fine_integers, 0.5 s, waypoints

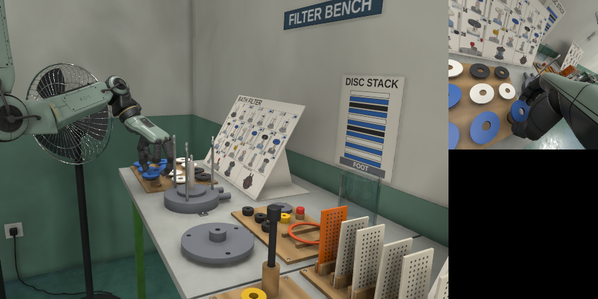R 323 307 57, 0 0 -100, 97 -22 0, 49, tips 20 21 148, 30 90 150, 8 90 150, -13 48 76. Base. Camera 657 -651 353, -13 97 -23, 99 13 1
32310,30743,5730,24559,19561,-51,4925,1995,2126,14842,3040,8962,14987,772,8960,14972,-1345,4824,7597,0,0,0

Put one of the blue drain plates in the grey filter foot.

34360,29371,16633,24198,19968,-63,3455,2073,3377,14659,2975,8258,14909,773,8269,14786,-1345,4941,7028,22,0,-3
